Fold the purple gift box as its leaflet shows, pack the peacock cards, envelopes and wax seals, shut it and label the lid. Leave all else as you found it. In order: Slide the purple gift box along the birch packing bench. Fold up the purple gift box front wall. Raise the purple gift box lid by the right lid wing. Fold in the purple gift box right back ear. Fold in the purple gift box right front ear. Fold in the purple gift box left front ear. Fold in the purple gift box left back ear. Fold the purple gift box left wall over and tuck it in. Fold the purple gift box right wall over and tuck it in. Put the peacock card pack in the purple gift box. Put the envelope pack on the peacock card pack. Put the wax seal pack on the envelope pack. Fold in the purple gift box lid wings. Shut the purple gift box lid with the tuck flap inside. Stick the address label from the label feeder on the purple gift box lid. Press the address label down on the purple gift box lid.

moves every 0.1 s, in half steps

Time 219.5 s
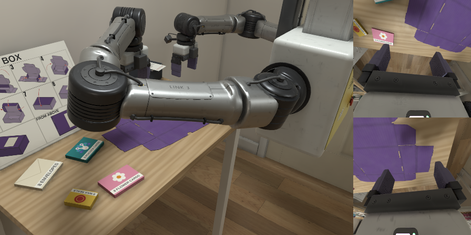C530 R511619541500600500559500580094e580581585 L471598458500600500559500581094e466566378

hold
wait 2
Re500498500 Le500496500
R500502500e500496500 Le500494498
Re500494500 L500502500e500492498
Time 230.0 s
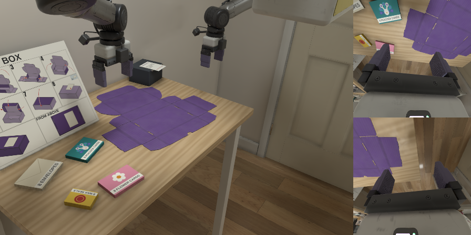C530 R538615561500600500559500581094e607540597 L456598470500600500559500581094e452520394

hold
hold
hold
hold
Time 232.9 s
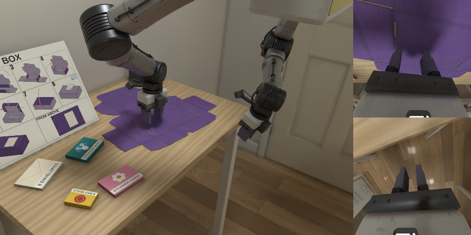C530 R563648476476594524570500572020e597590542 L484646493500600500570500572044e461552431

L500526498
L502536498
L502532498
L500520500
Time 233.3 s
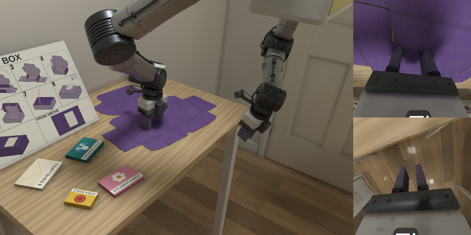C530 R563648476476594524570500572020e597590542 L484652493500600500570500572044e463555432

L500514500
L506514498
L518514492
L530514488
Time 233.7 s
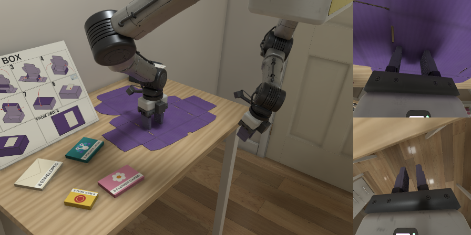C530 R563648476475594524570500572020e597590542 L484652493500600500570500572044e464556431

L540514482
L540514482
L540514480
L538514480
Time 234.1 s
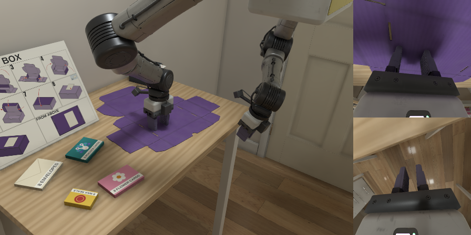C530 R563648476475594524570500572020e597590542 L490652491500600500570500572044e465557430

L536514480e508510496
L536514482e508510498
L536514482e508512496
L538514480e510514494
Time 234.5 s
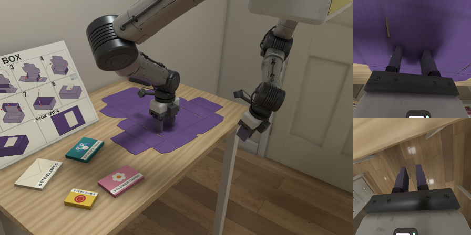C530 R563648476475594524570500572020e597590542 L495652488500600500570500572045e465558429

L538514480e510514494
L540514480
L538514482
L536514482
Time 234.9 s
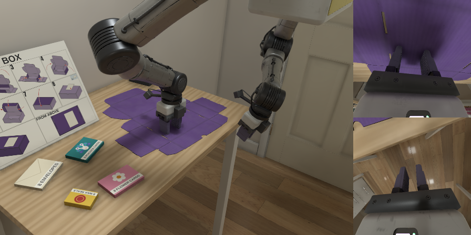C530 R563648476475594524570500572020e597590542 L501652486500600500570500572044e466560428

L536514482
L538514482
L534512482
L530512484
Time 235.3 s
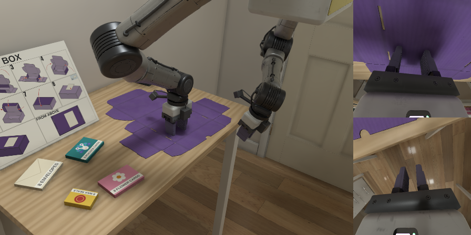C530 R563648476475594524570500572020e597590542 L506652484500600500570500572045e468562427

hold
hold
hold
L498488498500498500500
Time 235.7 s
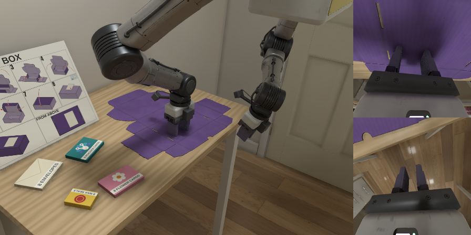C530 R563648476475594524570500572020e597590542 L507652483500600500570500572044e468562427

L484470502500494498500e482478496
L464480512500492500500
L458508514500492500500
L478528508
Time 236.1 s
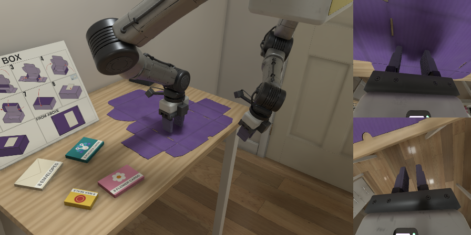C530 R563648476475594524570500572020e597590542 L502649485500600500566500575044e466559426

L492528502500498500500
L498518502
L500512500
L506512498
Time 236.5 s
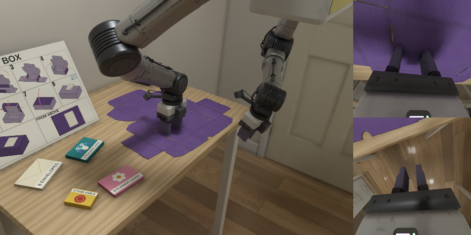C530 R563648476476594524570500572020e597590542 L501652485500600500566500575044e467560427

L514512494
L522512492
L528512488
L530512486
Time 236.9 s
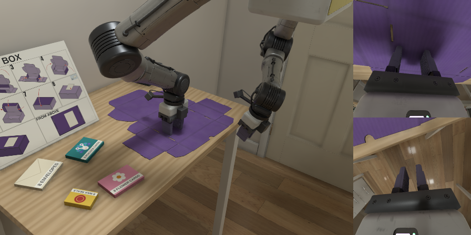C530 R563648476475594524570500572020e597590542 L503652485500600500566500575044e467561426

L528512486
L528512486
L526512488
L526512488e506508500
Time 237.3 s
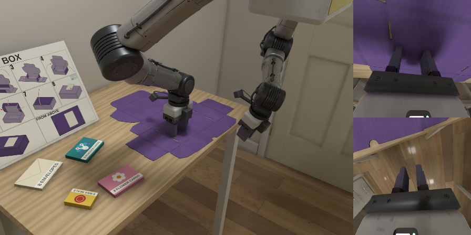C530 R563648476475594524570500572020e597590542 L507652483500600500566500576044e468563425

L524510488e506506502
L518510490
hold
hold
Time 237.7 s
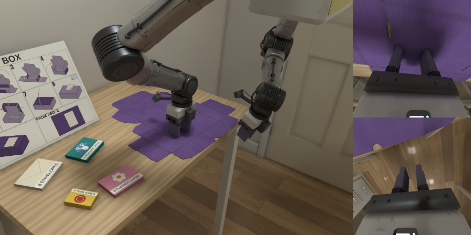C530 R563648476475594524570500572020e597590542 L509652482500600500566500576044e469563426

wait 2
L510512496
L514512494
L520512492
L522510490
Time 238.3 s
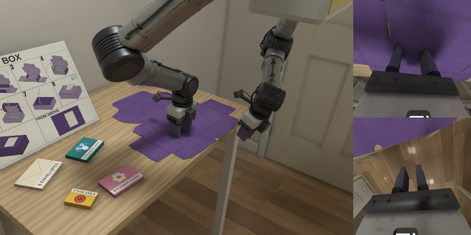C530 R563648476475594524570500572020e597590542 L509652482499600500566500576044e469563426

L522510488
hold
hold
hold
L508510496
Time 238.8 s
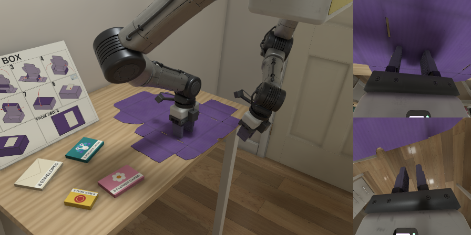C530 R563648476475594524570500572020e597590542 L511652481500600500566500575044e469564425

L508512496
L510510496
L512510494
L512510494
hold
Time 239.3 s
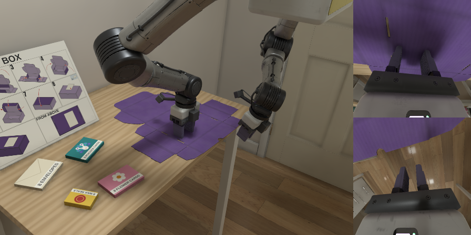C530 R563648476475594524570500572020e597590542 L512652481500600500566500575044e470564425

hold
L506510496
L504512498
L506510496
L508510496
hold
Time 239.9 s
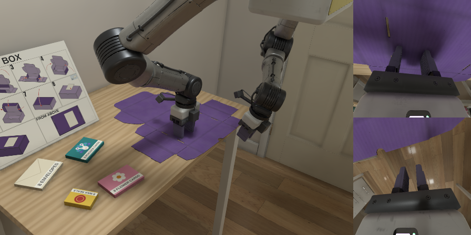C530 R563648476475594524570500572020e597590542 L512652481500600500566500575044e470564425

hold
R496518516500494500500
R488536534500488500500
R484542542500488500500 L508510496
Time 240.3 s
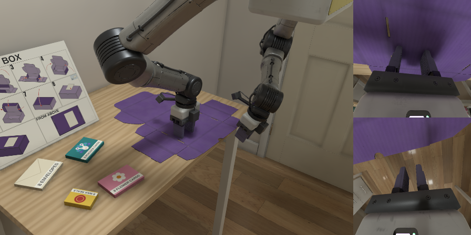C530 R561652479474594523567500575020e597589544 L512652481500600500566500575044e470564425

R484536532500492500500
R486520522500496500500e486492516
R488500514
R492484508
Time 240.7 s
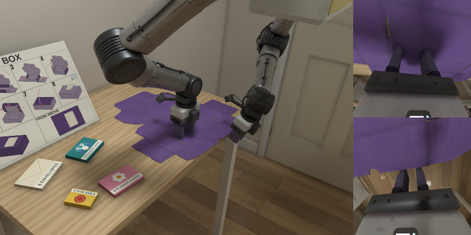C530 R557656485473594522564500577020e594587548 L512652481500600500566500575044e470564425

R498476504
R494470506
R492466510
R484462514
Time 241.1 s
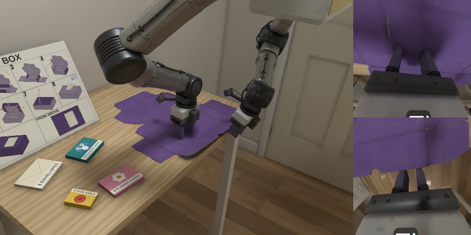C530 R557650486474594521563500577020e594586551 L512652481500600500565500576044e470564425

R478462518e484488522
R472466524e480484524
R466470530e480484526
R464480532
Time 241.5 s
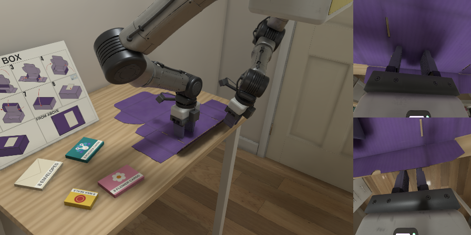C530 R551643490473594521563500577020e591583555 L512652481500600500565500576044e470564425

R464490530
R470498528
R470504526
R474512524
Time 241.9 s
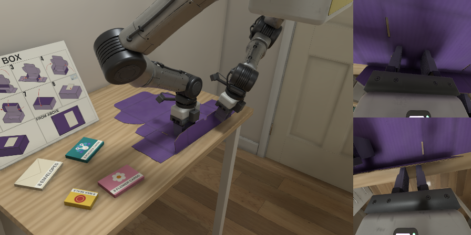C530 R544642496473594522563500577020e589581559 L512652481500600500565500576044e470564425

R476516520e486490510
R482516518
R488514512
R490514512
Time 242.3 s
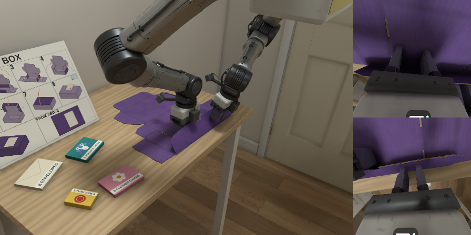C530 R541644498473594521563500577020e587579560 L512652481500600500565500576044e470564425

R492512510
R502496502
R514476494500500500536
R524448494
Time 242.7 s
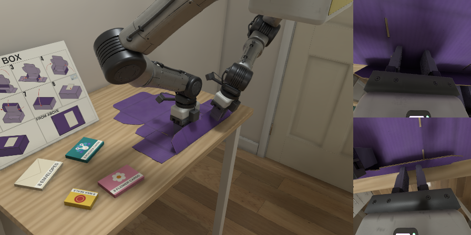C530 R541642498473594521563500578020e588580560 L512652481500600500565500576044e470564425

R526434506498500498500e506486524
R492452544492500494500e500466550
R454482580484498492500e498448570 L504506496
R432500602480498490500e496440574 L490492500500498500500
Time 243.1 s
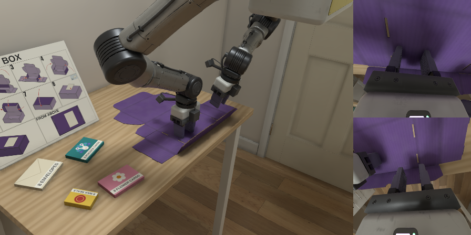C530 R539632506476596516563503578036e588573570 L512652481500600500565500576044e470564425

R424506606480498488500e492440564 L472476510500496500500
R418516604484500488500e482448546 L438476538500496500500
R414528604488500488500e470458528 L414490566
R414538600490500488500e458472512 L402500582
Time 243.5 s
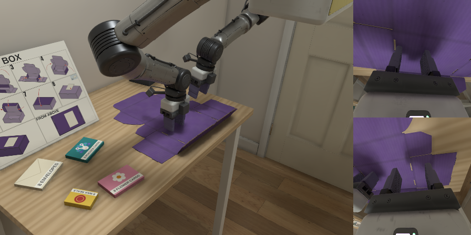C530 R522636528485599504563507578056e584562580 L501648488500600500563500577044e466559428

R414542594492500488500e448480496 L400500586
R416546590494500486500 L396498586
R420544586494500488500 L398500584
R436536572496500490500 L412504574e512492562
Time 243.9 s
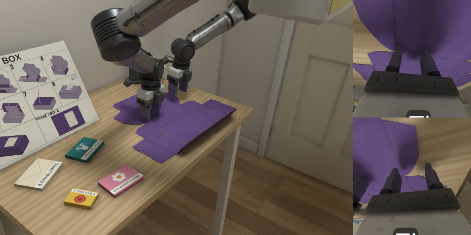C530 R504645548494600498563505577056e572559577 L479648506500600500563500577044e466556441

R454528552498500492500 L432510558e516496556
R476516526 L462522532
R494506508 L486530510
L502522500
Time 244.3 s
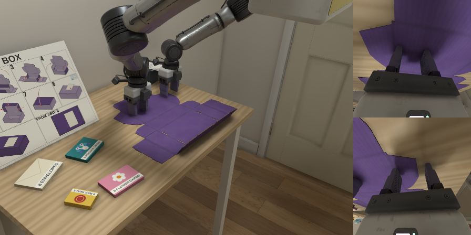C530 R497649555498600497563504577056e566560573 L469652514500600500563500577044e470556449

hold
L502512498
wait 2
R500500500
R496506498
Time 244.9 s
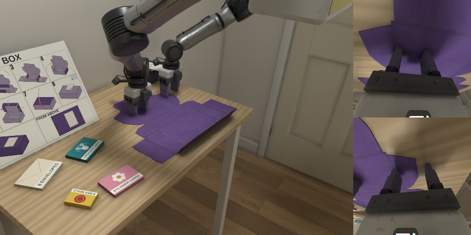C530 R497649555498600497563503577056e566560573 L469652514500600500563500577044e470556449

R488514492500498500500
R486518488500496500500
R490514490
R494508492
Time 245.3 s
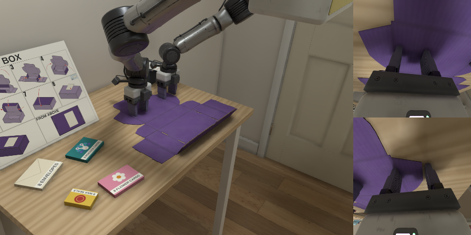C530 R495652553498600498562503578056e564561569 L469652514500600500563500577044e470556449

R490506488
R490506484
R490506484
R490504482
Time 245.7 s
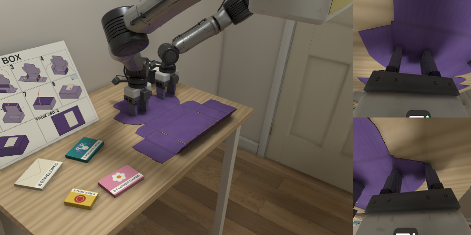C530 R494652552498600498562502578056e562562568 L469652514500600500563500577044e469556449

R490502482
R490496482
R492486482
R490474482
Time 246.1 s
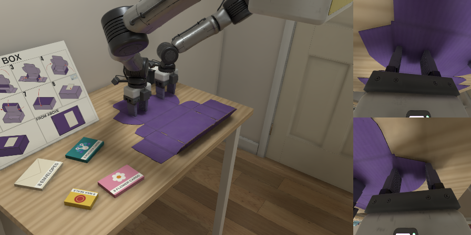C530 R494650552499600499562502578057e562561568 L469652514500600500563500577044e469556449

R488470478
R484470474
R482472472494500504500e492486508
R492482484488500508500
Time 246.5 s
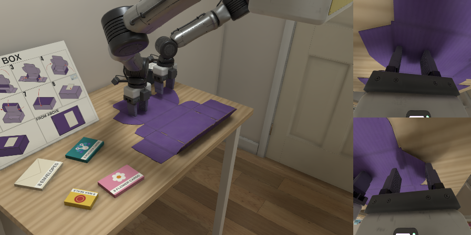C530 R492643550498600498562502578057e561558571 L469652514500600500563500577044e469556449

R512498508484498512500
R528520526480500514500
R524534530478500518500
R510534508474500520500
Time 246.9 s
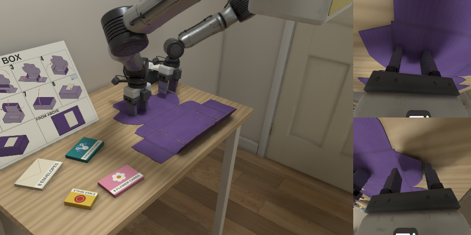C530 R495648553487598483560521577056e569560575 L469652514500600500563500577044e469557449

R496514494474500522500
R490492490474500522500
R490480486472500524500
R494476490472500522487
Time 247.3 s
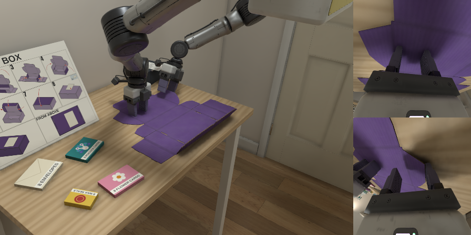C530 R494646551472589464555546570056e576564575 L469652514500600500563500577044e469557449

R496478492474500520500
R496484494480500516473
R496494496484500512500
R496502496488500510460
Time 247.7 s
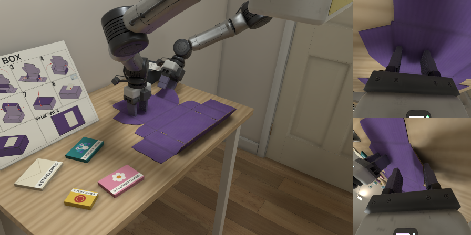C530 R493644550463580452549561562045e581567575 L469652514500600500563500577044e469557449

R500508496492500508465
R502512498494500506460
R506512504
R506506506
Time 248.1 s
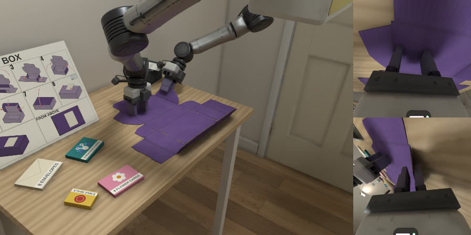C530 R493646550460576449547565560009e582569573 L469652514500600500563500577044e469557449

hold
hold
hold
hold
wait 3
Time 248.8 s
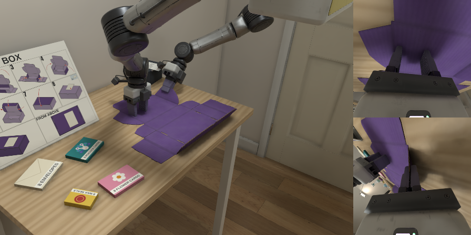C530 R493646550460577450547564560001e582569573 L469652514500600500563500577044e469557449

R502498500500500500504 L514494486500498500500
L528476470500496500500
L556478448
L584490430e482498442
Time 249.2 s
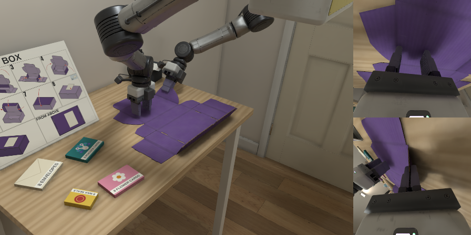C530 R493645551460577450547564560001e583569573 L474648509500600500562500578044e466555443

L606502416e490508440
L608502412e498516440
L608500412e506522442
R500496500502500502500 L608500414e512524448
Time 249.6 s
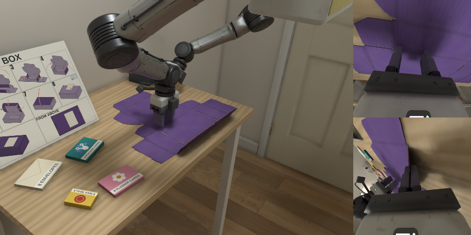C530 R493645550460577450547564560001e583569573 L497648491500600500562500578044e465558430

R506476498508500518500e534490522 L598504422e518528456
R516452494516498536500 L584508434e520528464
R526438490518496548500 L552520460e518524480
R528434484518494554500 L522530484e516518496
